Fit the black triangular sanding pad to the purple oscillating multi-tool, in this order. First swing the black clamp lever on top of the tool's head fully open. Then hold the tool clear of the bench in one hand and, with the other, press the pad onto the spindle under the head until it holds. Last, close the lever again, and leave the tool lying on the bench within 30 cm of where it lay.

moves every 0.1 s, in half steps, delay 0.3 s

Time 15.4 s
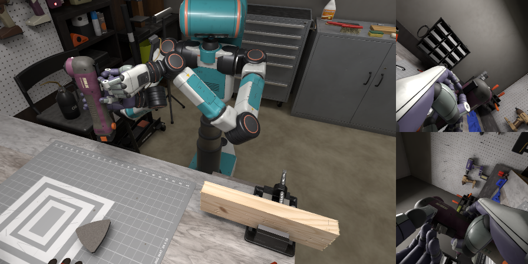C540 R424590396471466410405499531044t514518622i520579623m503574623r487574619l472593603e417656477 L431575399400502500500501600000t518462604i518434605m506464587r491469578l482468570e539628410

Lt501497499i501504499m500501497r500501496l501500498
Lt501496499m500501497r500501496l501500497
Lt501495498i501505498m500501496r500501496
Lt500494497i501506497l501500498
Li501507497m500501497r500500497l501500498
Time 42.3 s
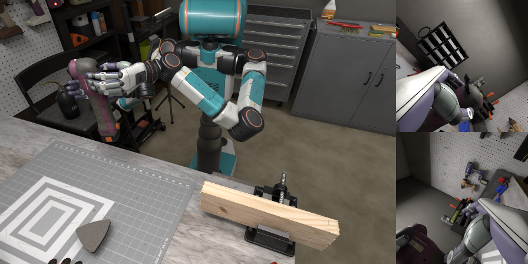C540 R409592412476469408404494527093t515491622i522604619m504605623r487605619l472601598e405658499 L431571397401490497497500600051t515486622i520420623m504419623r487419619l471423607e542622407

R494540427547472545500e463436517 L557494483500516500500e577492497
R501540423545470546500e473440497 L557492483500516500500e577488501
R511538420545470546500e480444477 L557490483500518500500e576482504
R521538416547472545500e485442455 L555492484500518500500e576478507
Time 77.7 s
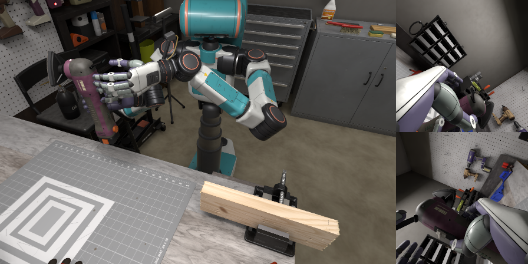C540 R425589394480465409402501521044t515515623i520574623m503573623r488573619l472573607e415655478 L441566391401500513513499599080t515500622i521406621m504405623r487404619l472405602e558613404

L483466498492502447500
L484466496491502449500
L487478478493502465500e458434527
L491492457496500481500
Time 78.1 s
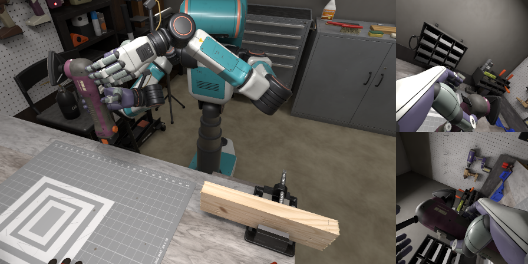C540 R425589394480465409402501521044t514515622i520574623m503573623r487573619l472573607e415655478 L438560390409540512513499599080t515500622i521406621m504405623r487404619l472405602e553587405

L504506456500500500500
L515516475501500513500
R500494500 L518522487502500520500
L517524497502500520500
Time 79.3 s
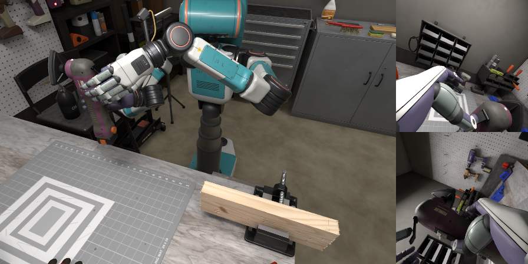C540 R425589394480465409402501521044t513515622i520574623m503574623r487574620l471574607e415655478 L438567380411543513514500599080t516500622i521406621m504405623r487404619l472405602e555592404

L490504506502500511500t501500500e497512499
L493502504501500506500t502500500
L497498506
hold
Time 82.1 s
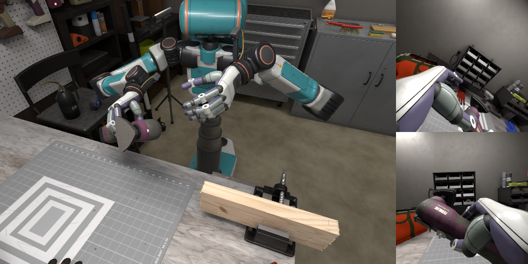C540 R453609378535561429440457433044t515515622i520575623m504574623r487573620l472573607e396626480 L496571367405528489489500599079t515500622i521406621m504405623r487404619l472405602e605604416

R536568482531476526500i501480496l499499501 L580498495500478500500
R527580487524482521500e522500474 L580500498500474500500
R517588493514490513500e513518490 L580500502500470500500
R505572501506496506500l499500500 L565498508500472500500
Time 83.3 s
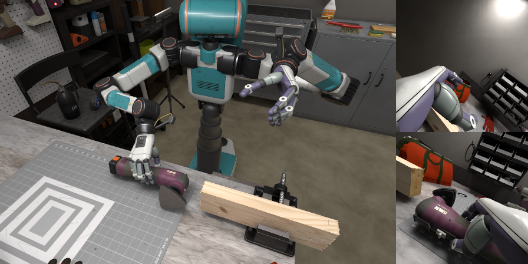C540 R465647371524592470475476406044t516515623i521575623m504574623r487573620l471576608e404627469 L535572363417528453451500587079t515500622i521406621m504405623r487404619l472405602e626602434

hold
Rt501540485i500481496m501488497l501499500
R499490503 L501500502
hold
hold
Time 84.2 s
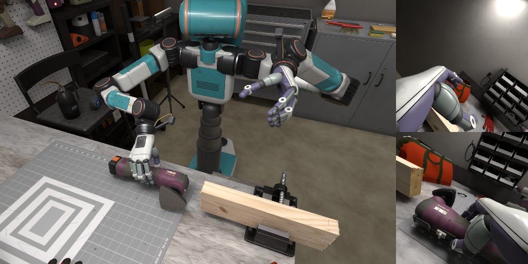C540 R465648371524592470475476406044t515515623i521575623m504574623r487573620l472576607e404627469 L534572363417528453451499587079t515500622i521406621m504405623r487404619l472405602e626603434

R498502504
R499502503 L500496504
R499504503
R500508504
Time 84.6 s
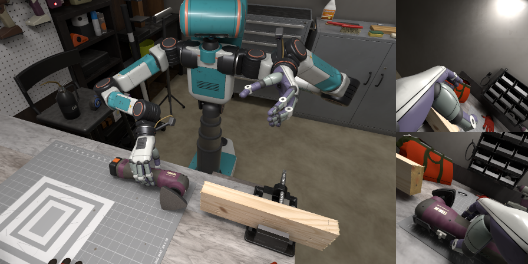C540 R465650371524592470475476406044t515515622i521575623m504574623r487573620l472578607e404628469 L534572363416528453451500587079t515500622i521406621m504405623r487404619l472405602e626603434

R500512504
R502514503
hold
R502514503
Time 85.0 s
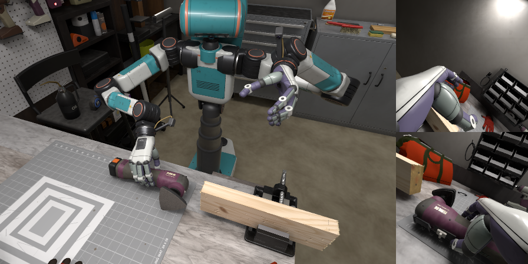C540 R465650371524592469475475407044t515516622i521575623m504574623r487574620l472578607e404628470 L534571363416528453451500587079t515500622i521406621m504405623r487404619l472405602e626603434

R501500502500500500500
hold
hold
hold
hold
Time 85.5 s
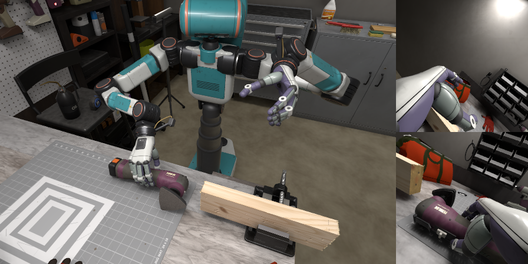C540 R465650371524592469475475407044t515516622i521575623m504575623r487574620l472579607e404628470 L534572363416528453451500587079t515500622i521406621m504405623r487404619l472405602e626603434

hold
hold
R504500502502500499500t501526493i500486498m500491498r500497500l500499500
Rt500506499i500497500m500498500r500499500l500499500
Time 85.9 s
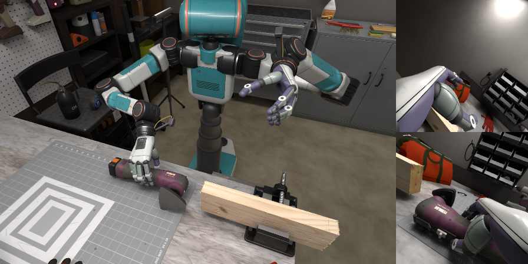C540 R465650372524592469475475407044t515516622i521576623m504575623r487574620l472579607e404629470 L534571363416528453451500587079t515500622i521406621m504405623r487404619l472405602e626603434

Rt500499500i500501500m500501500r500501500l500501500
hold
Rt500500499i500501500m500501500r500501500l500502500
Rt500500499m500501500r500501500
R499500503t500497500i500503500m500504500r500504500l500504499 L498500501
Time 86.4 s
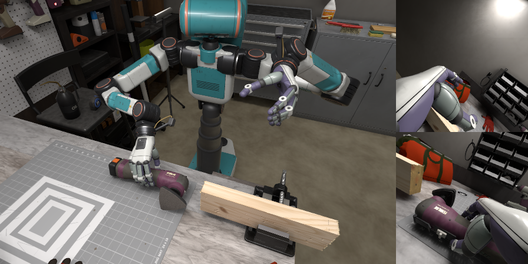C540 R465650371524592469475475406047t515514622i521577623m504576624r487575620l472579607e404628470 L534571363416528453451500587079t515500622i521406621m504405623r487404619l472405602e626603434

Rt500493500i500508500m500507499r500507500l500507498
Ri500512499m500509499r500509500l500509497
Rt500494500i500511499m500509500r500510500l500509497
Rm500507500r500508500
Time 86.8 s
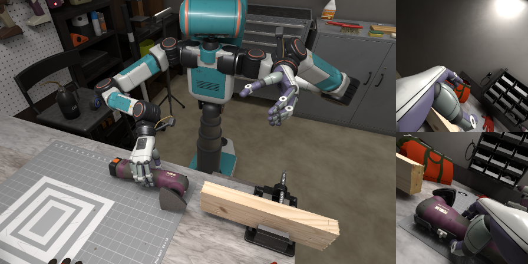C540 R465650372525592469475475406051t515513622i521579623m504578624r487577620l472582606e404629470 L534572363416528453451500587079t515500622i521406621m504405623r487404619l472405602e626603434

R500498500i500502500l500502499 L498498501
R497500499500500500500i500499500m500501500l500499500
R498498501i500498501
Rl500499501
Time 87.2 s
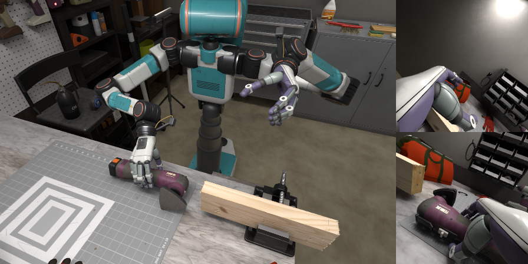C540 R466650372525592469475476406070t515505622i521592622m504589623r487589620l472592603e405629470 L535572363417528453451500587079t515500622i521406621m504405623r487404619l472405602e626603434

hold
hold
hold
R503496501
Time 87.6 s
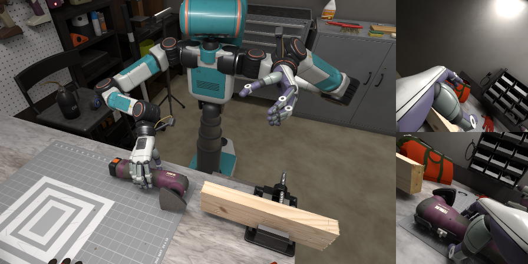C540 R465650372525592469475476406071t515505622i521591623m504590623r487590620l473591603e404629470 L534572363416528453451500587079t515500622i521406621m504405623r487404619l472405602e626603434

R503488501
R501472502
R498446501
R501428502
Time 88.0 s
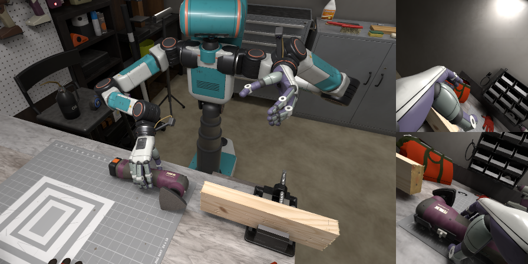C540 R465650372525592469475476406070t515505622i521590623m504590623r487591620l473591604e404628470 L534572363416528453451500587079t515500622i521406621m504405623r487404619l472405602e626603434

R504422507
R506424515e497456490
R508426525
R508432530 L499498503
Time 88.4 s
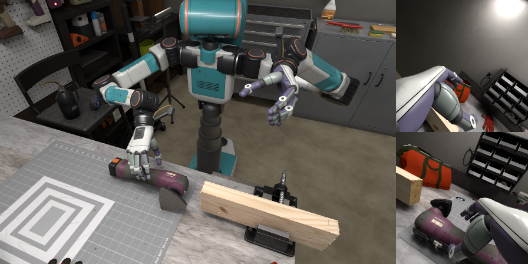C540 R465637372525592469475475406070t515505622i521590623m504590623r487591620l473591604e404624468 L535572363416528453451500587079t515500622i521406621m504405623r487404619l472405602e626603434

R509448523
R508466514 L501500497
R505482509
hold
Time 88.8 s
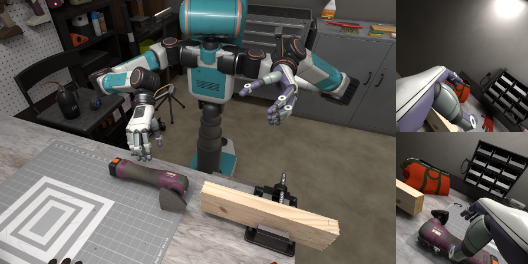C540 R467622377525592469475475406070t515505622i521590623m504590623r487591620l473591604e403615467 L534572364416528453451500587079t515500622i521406621m504405623r487404619l472405602e626603434

hold
hold
hold
hold
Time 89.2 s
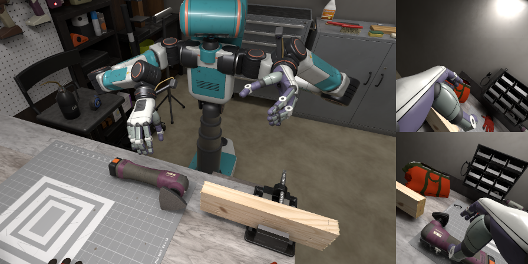C540 R468619379525592469475475406070t515505622i521590623m504590623r487591620l473591604e403613466 L534572363416528453451500587079t515500622i521406621m504405623r487404619l472405602e626603434

R497500502
hold
hold
hold
hold
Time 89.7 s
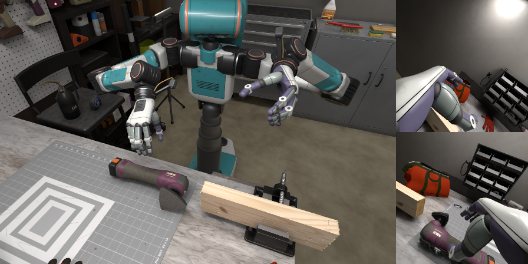C540 R467619379525592469475476406070t515505622i521590623m504590623r487591620l473591604e403613466 L534572363416528453451500587079t515500622i521406621m504405623r487404619l472405602e626603434

R501498502
L500500500
L500500500
hold
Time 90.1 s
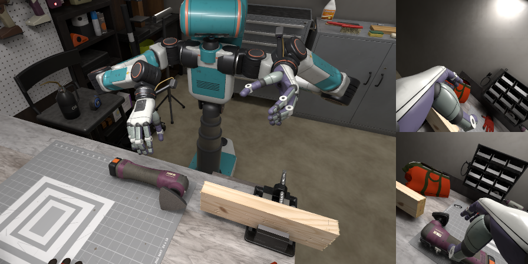C540 R468619379525592469475475406070t515505622i521590623m504590623r487591620l473591604e403613466 L535571364417528453451500587079t515500622i521406621m504405623r487404619l472405602e626603434

R498500501 L498498501
hold
hold
R503498501
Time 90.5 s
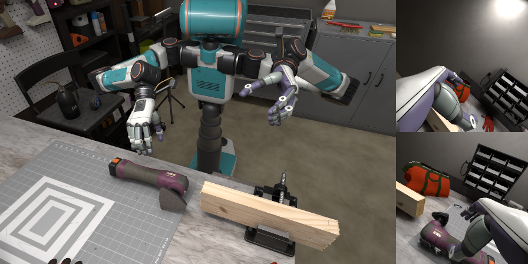C540 R468619379525592469475476406070t515505622i521590623m504590623r487591620l473591604e403613466 L534572363416528453451500587079t515500622i521406621m504405623r487404619l472405602e626603434

hold
hold
hold
hold
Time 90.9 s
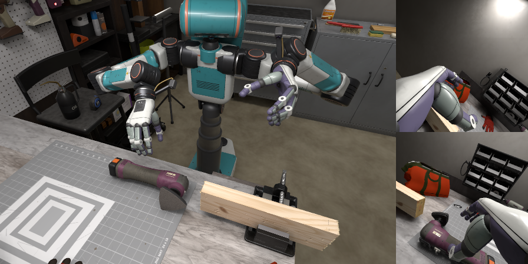C540 R467619378525592469475476406070t515505622i521590623m504590623r487591620l473591604e403613467 L534571363416528453451500587079t515500622i521406621m504405623r487404619l472405602e626603434

hold
hold
hold
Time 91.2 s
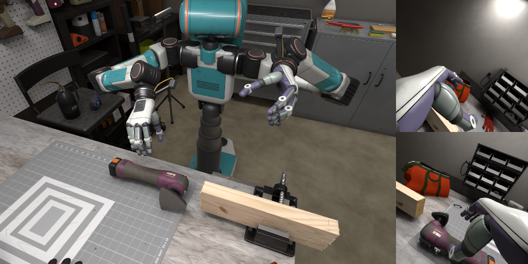C540 R467619378525592469475476406070t515505622i521590623m504590623r487591620l473591604e403613466 L534571363416528453451500587079t515500622i521406621m504405623r487404619l472405602e626603434

hold
L501498502
R502500499 L502500499
hold
hold
hold
L500500500
done
